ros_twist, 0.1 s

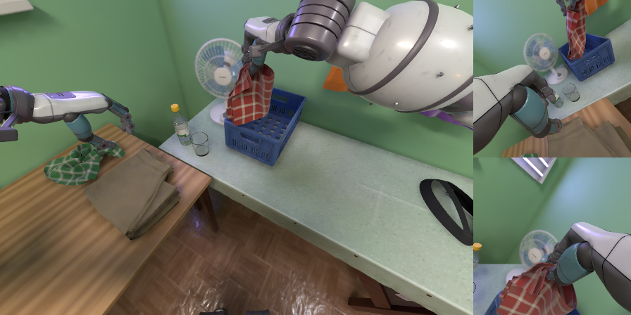R 737 -39 1161, 44 16 -88, 83 30 47, 0, tips 21 44 154, 30 64 155, 4 64 155. L 549 327 1056, 15 -8 -99, -85 49 -17, 40, tips 22 -28 153, 30 -88 154, 6 -88 155. Base. Head 0 52. Camera 214 0 1383, 62 0 -78, 0 -100 0

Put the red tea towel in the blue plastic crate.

right_twist: {linear: {x: 0.000, y: 0.000, z: 0.000}, angular: {x: 0.00, y: 0.00, z: 0.00}}
right_gripper: {position: 0.000}
right_thumb: {thumb_x: 0.000, thumb_y: 0.000, thumb_z: 0.000}
right_index: {index_x: 0.000, index_y: 0.000, index_z: 0.000}
right_middle: {middle_x: 0.000, middle_y: 0.000, middle_z: 0.000}
left_twist: {linear: {x: 0.000, y: 0.000, z: 0.000}, angular: {x: 0.00, y: 0.00, z: 0.00}}
left_gripper: {position: 0.040}
left_thumb: {thumb_x: 0.000, thumb_y: 0.000, thumb_z: 0.000}
left_index: {index_x: 0.000, index_y: 0.000, index_z: 0.000}
left_middle: {middle_x: 0.000, middle_y: 0.000, middle_z: 0.000}
cmd_vel: {linear: {x: 0.042, y: -0.003}, angular: {z: -0.15}}
head: {pan: 0.00, tilt: 0.00}
